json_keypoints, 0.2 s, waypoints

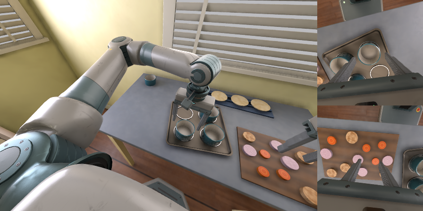R 460 -338 110, 0 0 -100, 0 100 0, 62. L 427 45 94, 0 0 -100, 0 100 0, 103. Base. Camera 126 34 503, 61 31 -73, 45 -89 0
{"right": {"points": [460.6, -338.4, 229.7, 460.5, -379.4, 109.7, 460.4, -297.6, 109.6]}, "left": {"points": [426.3, 44.7, 213.7, 426.8, 106.4, 93.9, 426.8, -16.2, 93.5]}, "base": [0.0, 0.0, 0.000]}

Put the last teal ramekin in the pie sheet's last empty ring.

{"right": {"points": [460.5, -338.3, 229.7, 460.4, -379.4, 109.8, 460.4, -297.6, 109.6]}, "left": {"points": [451.6, 75.1, 253.1, 451.8, 140.0, 133.4, 451.8, 11.4, 132.8]}}
